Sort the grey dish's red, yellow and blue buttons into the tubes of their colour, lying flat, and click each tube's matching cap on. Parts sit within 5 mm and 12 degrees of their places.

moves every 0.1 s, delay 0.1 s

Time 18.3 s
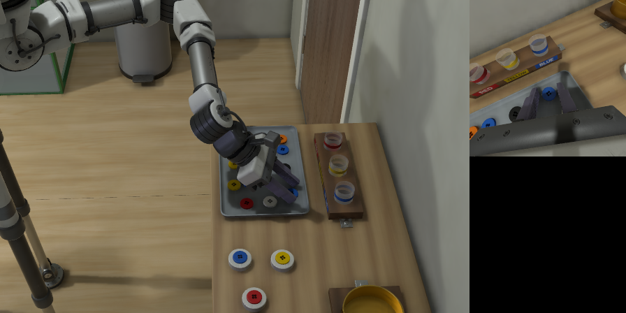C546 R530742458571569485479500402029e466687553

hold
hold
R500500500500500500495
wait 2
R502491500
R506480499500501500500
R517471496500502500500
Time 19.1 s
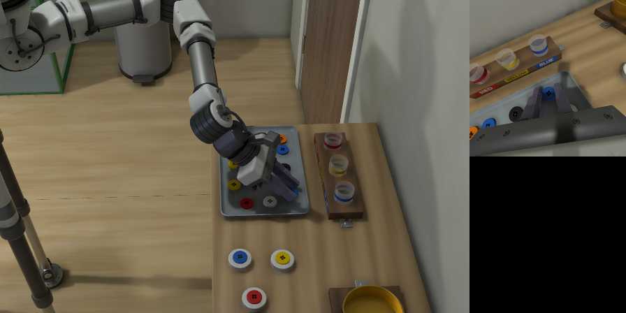C546 R530741457571569485479500402027e466686553

R529467493500502500500e504477491
R539472492500502500500e507482484
R544481491500503500500e508490481
R539493492e508499481
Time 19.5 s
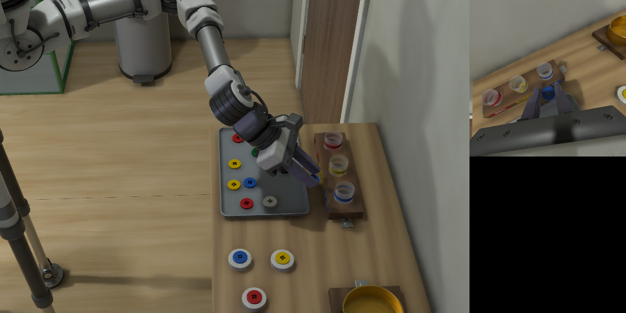C546 R541728455570569483476500403027e467679549

R530501494
R518506496500501499500
R508508498
R503507499500501500500
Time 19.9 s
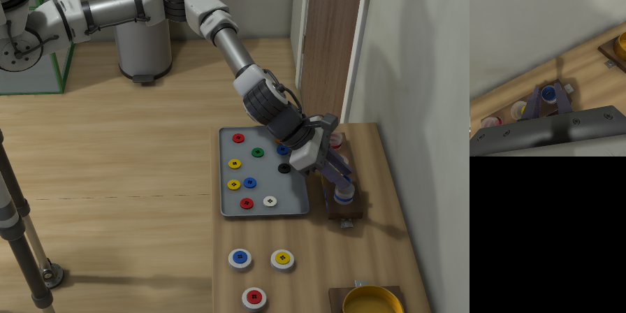C546 R555728452570569481474500403027e470679542

R501504500
hold
hold
hold
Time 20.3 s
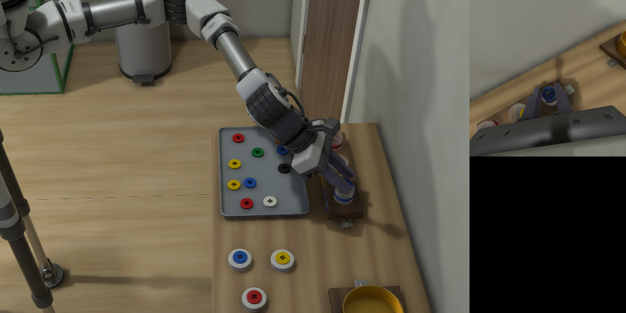C546 R556729452570569480473500404027e470681542

R500503500
R499505500500500500514
hold
R500501500
hold
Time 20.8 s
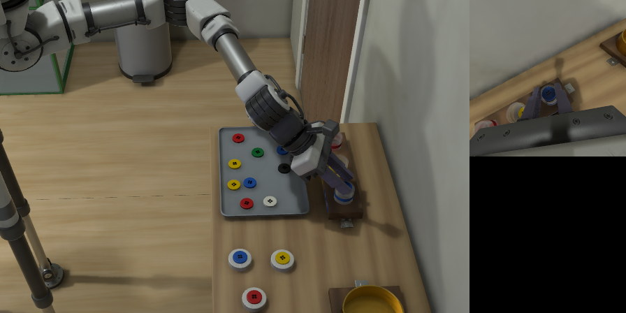C546 R555731452570569480473500404034e470681542

R498499500
R489495502
R478490505
R465491508500500501500
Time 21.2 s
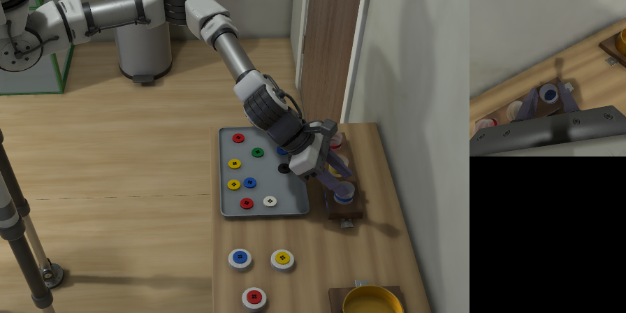C546 R553730452570569480473500404041e470681543

R455495510500500502500
R450499510
R449502510501500502500e489495521
R450505510e490495517
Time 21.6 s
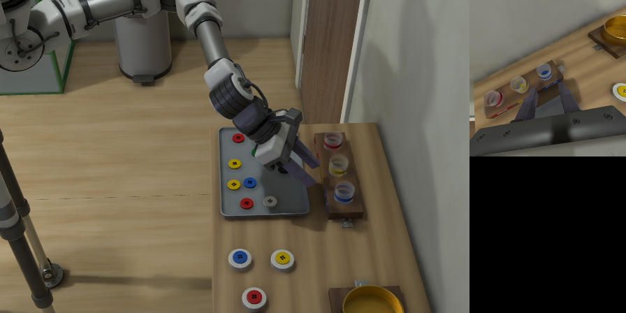C546 R535727456569570480473500404041e465678553

R450507511501500502500e490498516
R450511511e490501516
R452513510500500502500
R462515508
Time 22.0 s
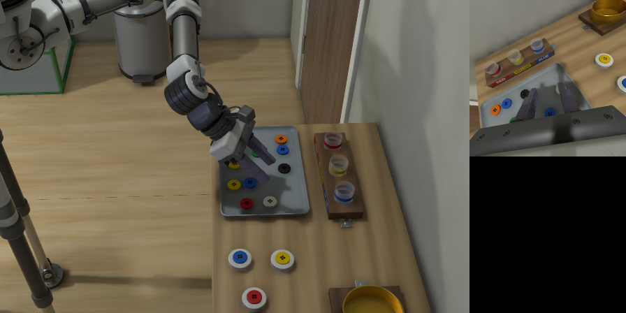C546 R516729460568571481473500404041e461677560

R473515505
R484514503
R492511502501499501500
R497507501
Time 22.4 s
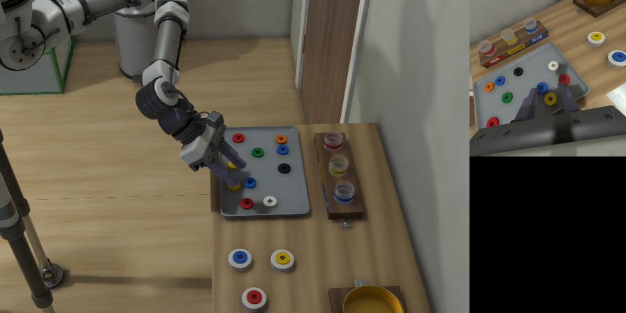C546 R501735463567572481473500404041e459681563

R499503499
R500501500
hold
hold
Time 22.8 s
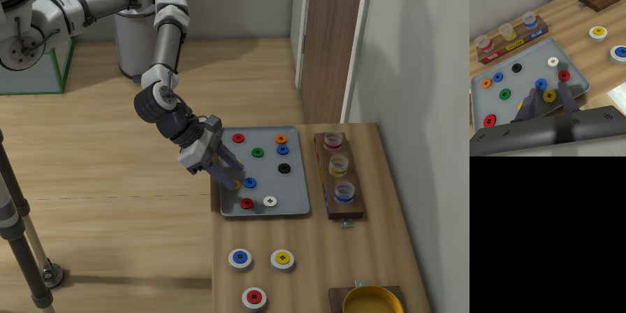C546 R500738463566573482474500404041e459682563

hold
R500508500
R500515501500500500482
R500513501
hold
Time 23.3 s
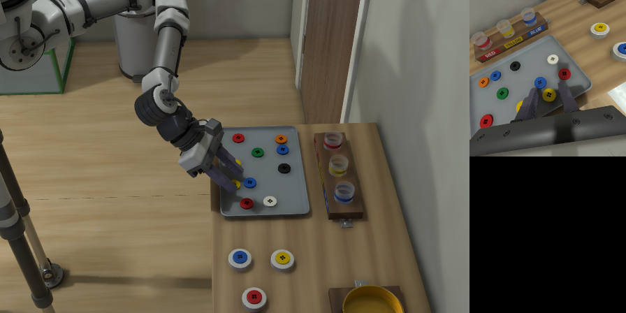C546 R500741463566573482474500404041e459684563

R500501500
hold
hold
R504491500
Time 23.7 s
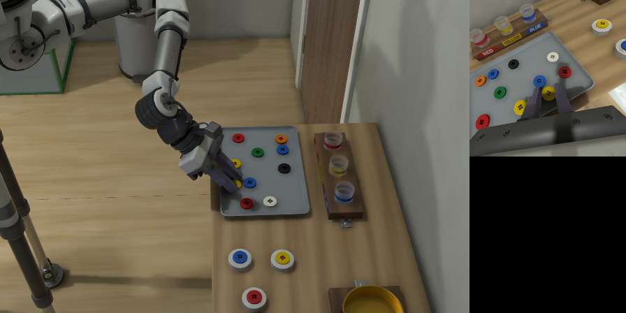C546 R500742463566573482474500404027e459685563

R511481501500500500495e499485501
R525475504e497480504
R539474506e497481502
R548478506
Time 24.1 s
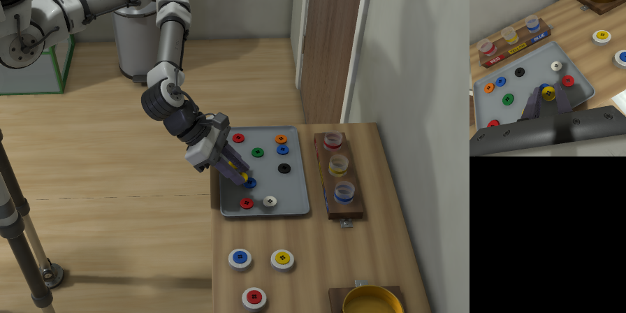C546 R506735464566573482474500404027e459679564

R551482506
R552487507500499500500
R553490507
R554495507
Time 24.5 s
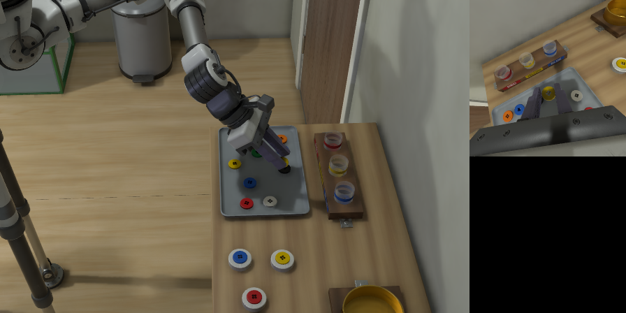C546 R527728467566573483474500403027e459676562

R552499507e509501486
R543502506500499499500
R532505504
R519508502
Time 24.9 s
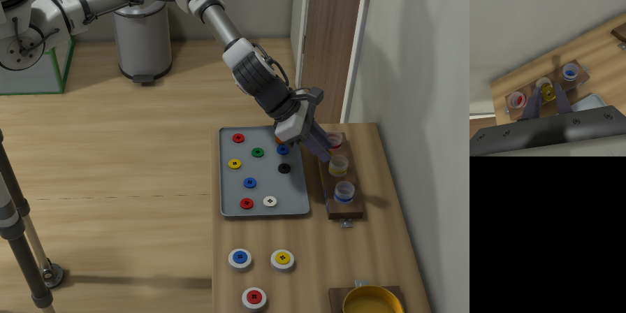C546 R549726470566573483475500403027e463676557

R511508502
R504505500
R501503500
hold
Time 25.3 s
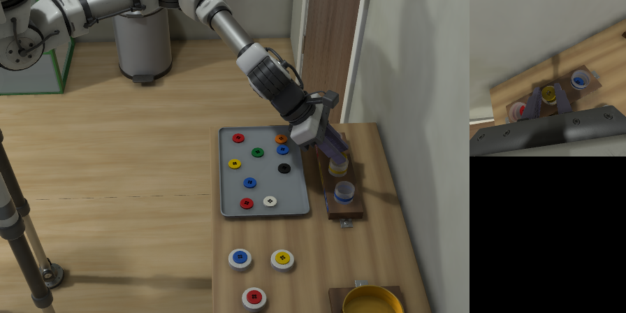C546 R555729471567573483475500403027e464678555

hold
hold
R499502500
R499504500500500500514
hold
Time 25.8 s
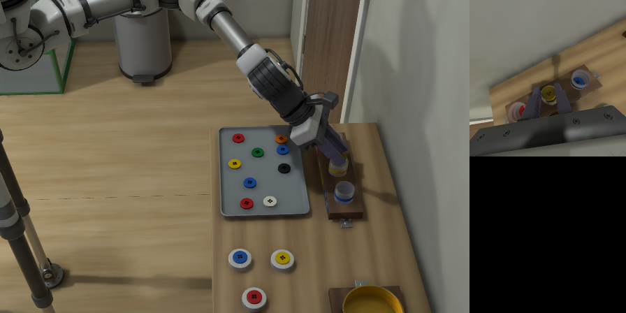C546 R555730471567573483475500403027e464679555

R500502500
hold
hold
hold
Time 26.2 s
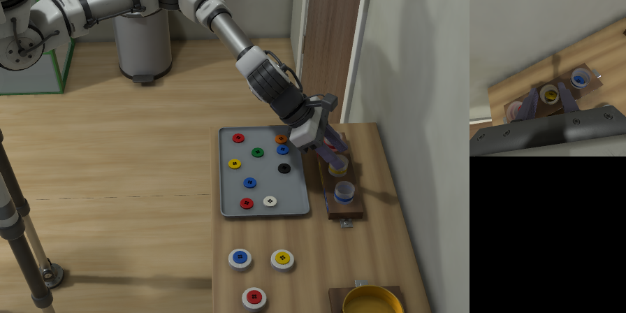C546 R554731471567573483475500403041e464679555

R498499500
R489494498
R477489497
R462491495
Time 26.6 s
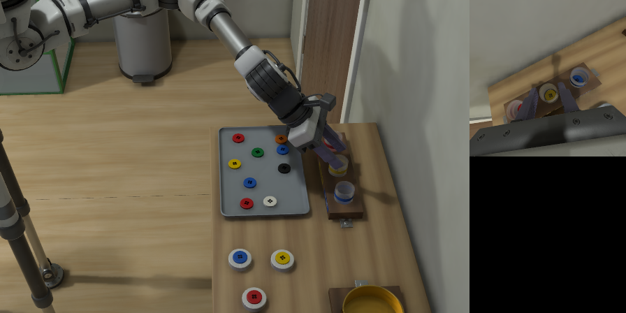C546 R553730471567573483475500403041e464679555

R452496495
R448501494499500500500e490495515
R448505494e492496511
R448509494500500500500
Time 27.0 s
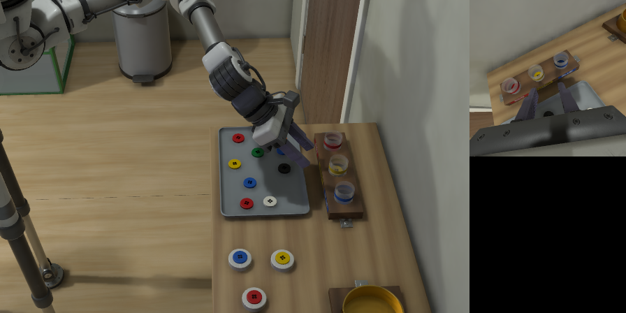C546 R534728468567572483475500403041e460676561

R450513493
R460516495
R472517496500500500500
R484515498
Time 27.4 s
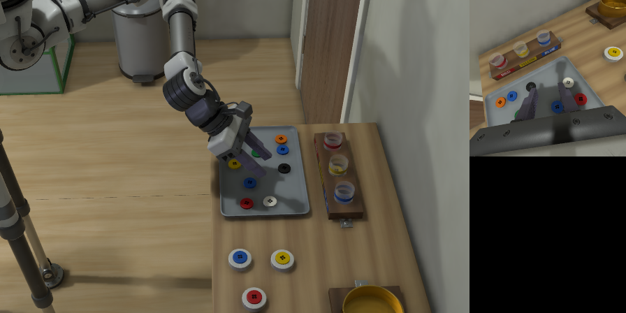C546 R513732466567572483475500403041e458679564

R492511499
R497507500
R500504500
hold
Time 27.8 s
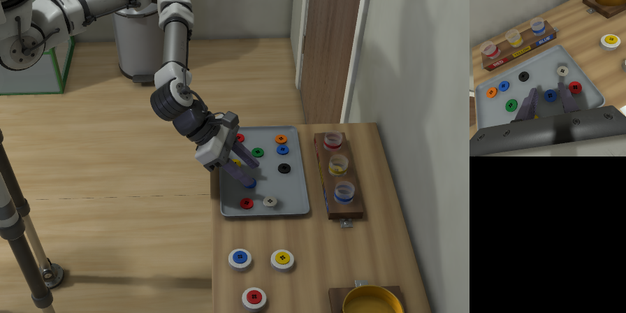C546 R508737465568572483475500403041e459682564

hold
hold
R500508500
R500514500500500500482e501506499
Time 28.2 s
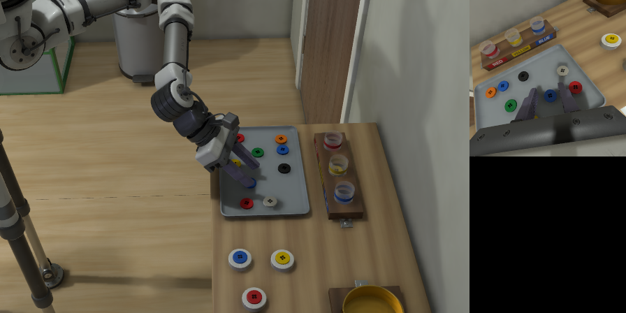C546 R509738465568572483475500403041e459682564

R500512499e502505498
R500505499e501501499
R499502500
hold
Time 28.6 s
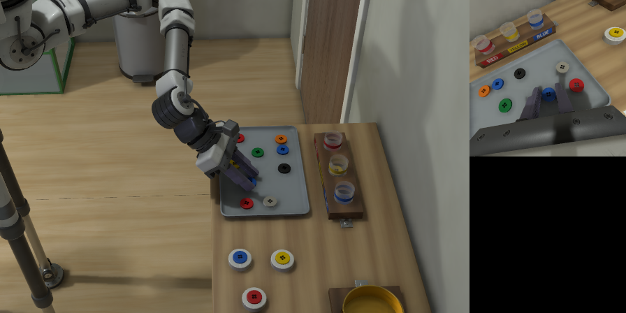C546 R509742465568572483475500403027e459684563

hold
R503492499
R508482498500502500495
R520475494500504500500
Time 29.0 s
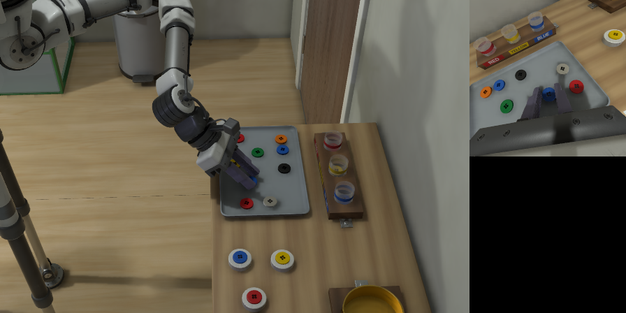C546 R509740465567572483475500403027e459683563

R532474491500506500500
R540477488500507500500
R544482487500507500500
R546487486500507500500
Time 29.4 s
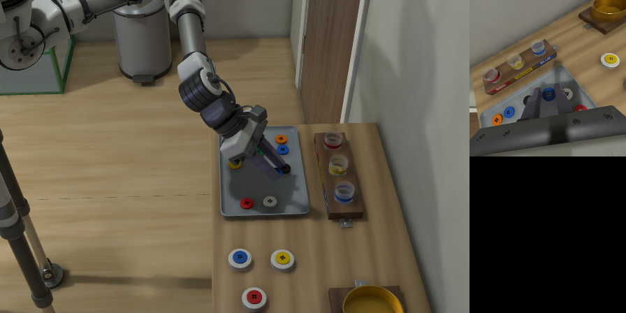C546 R521731461566572478468500405027e460677561

R546490486500507499500e510494482
R546494487500507499500
R545498487500507499500
R538502489499505500500
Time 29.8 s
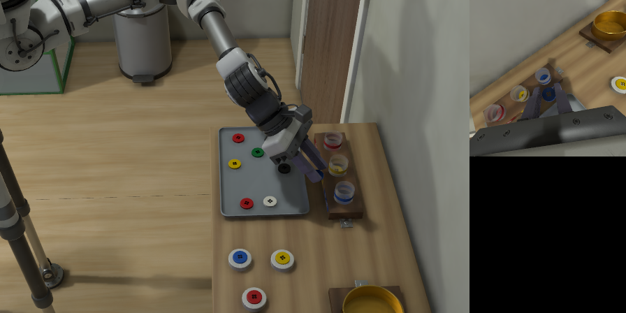C546 R544726455563572470457500410027e465675553

R528506492500504500500
R517508495500503499500
R509508497
R504506500500501500500
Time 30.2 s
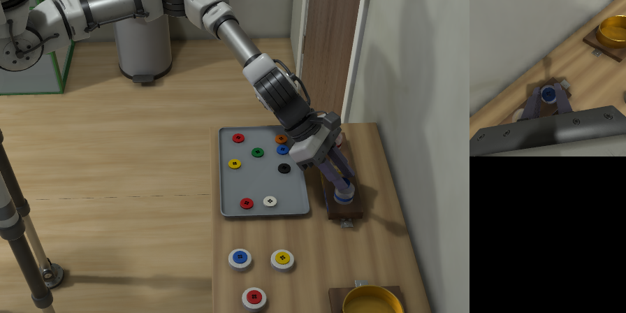C546 R555729452561572466452500413027e469678546

R501503500
hold
hold
hold
R501502500
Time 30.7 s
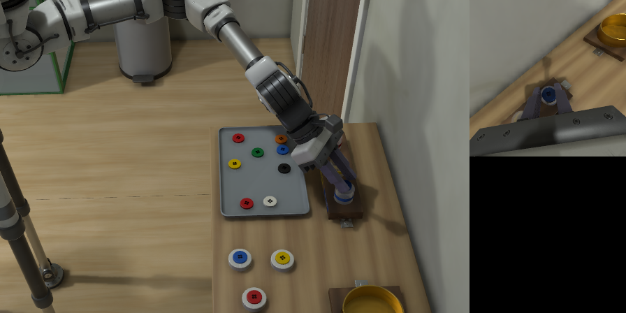C546 R555730451561572466451500413027e469679546

R501504500500500500514
R501504500
hold
hold
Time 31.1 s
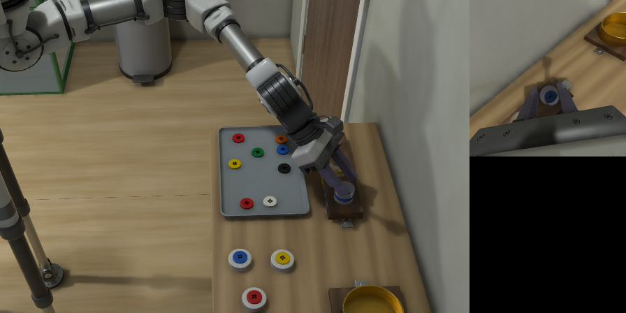C546 R556731451561572466451500413041e469680546

R498499500
R488494500500501500500
R475489500500503500500
R460491499500506500500
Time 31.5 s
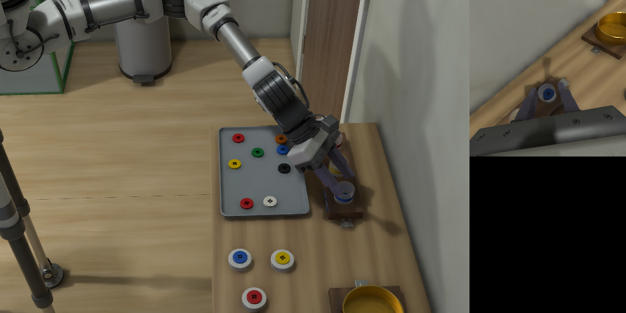C546 R552729451560572465450500413041e468679547

R449496498500508500500
R445501499500508500500e486495525
R444505499500508500500e486498524
R444509498500508500500e487503522
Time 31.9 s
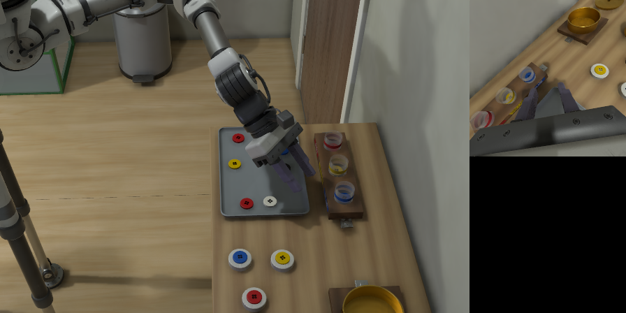C546 R530728451557571459441500419041e463677557

R447513498500508501500e489506517
R457516499500507501500e491508514
R470517499500506500500e494510509
R482514499500504500500
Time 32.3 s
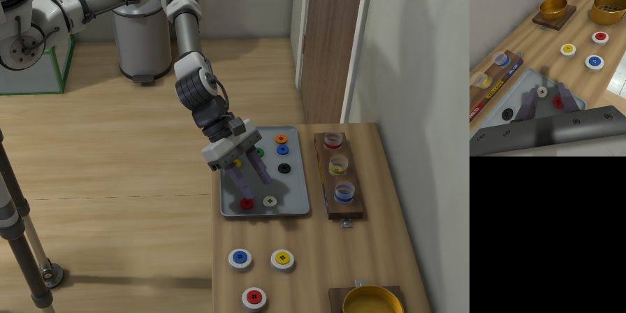C546 R511732450552571453433500425041e458679564

R491511499
R497507500500501501500
R499504500
hold
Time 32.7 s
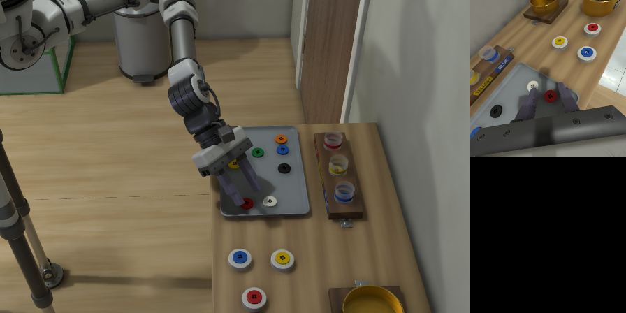C546 R506737450550571451430500428041e457682566

R501501500
hold
R500500500
R500501500
R500507500
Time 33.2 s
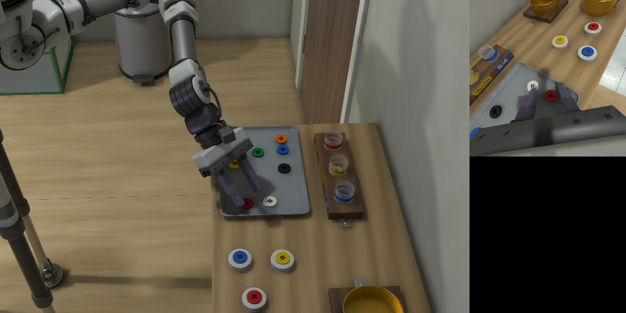C546 R506738450550572451430500428041e457683566

R499514500500500500482
R499512500
R500506501
hold
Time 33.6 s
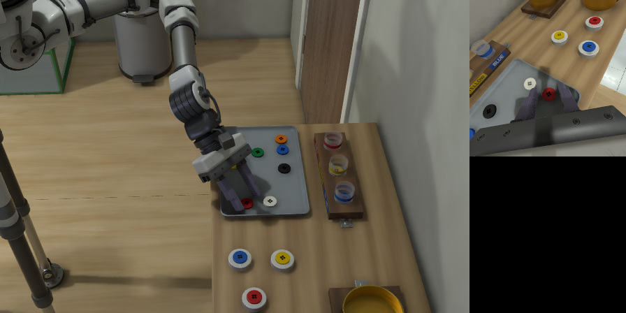C546 R506742450550572451430500428041e457686566

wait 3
R500500500500500500495
hold
hold
R503491502
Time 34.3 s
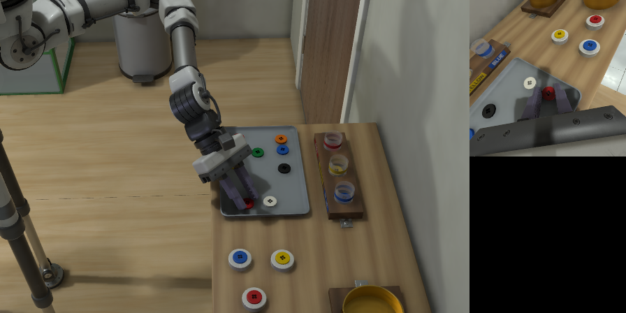C546 R506742450550571451430500428027e457686566

R507482505500499500500
R518477514500496500500e495480506
R528476523500494499500e492480509
R534479528500493500500e491483510
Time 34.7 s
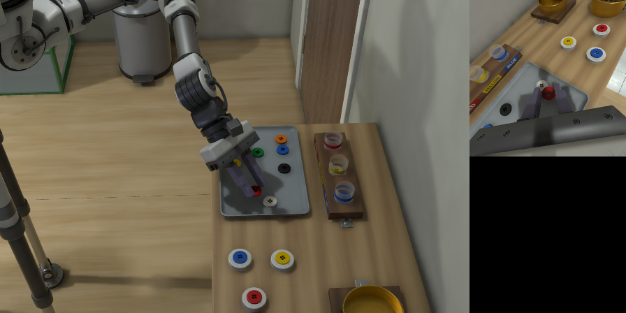C546 R512735454552571453433500426027e456681567

R537483530500492500500e492485508
R538488531500492500500
R538490532500493499500
R539492532500493499500
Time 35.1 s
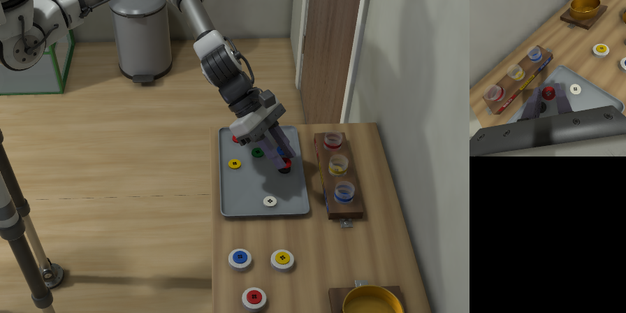C546 R528728468557571459442500419027e453675570

R539495531500493500500
R539498531500492500500
R537501531500493500500e502500498
R531504526500494500500
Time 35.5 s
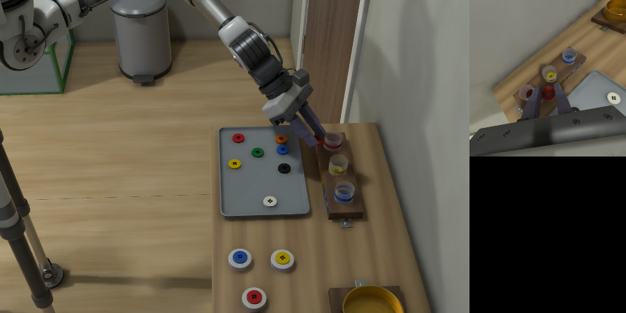C546 R544726481561571465451500413027e452675571

R523505519501495499500
R514507512
R508506506500498500500
R503505502
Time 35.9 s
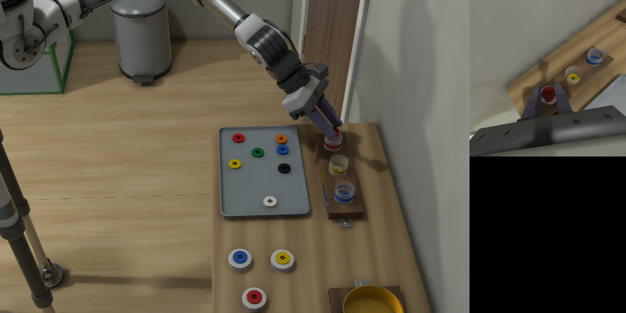C546 R553729489563571469456500410027e453676570

hold
R500501501
hold
R500500500
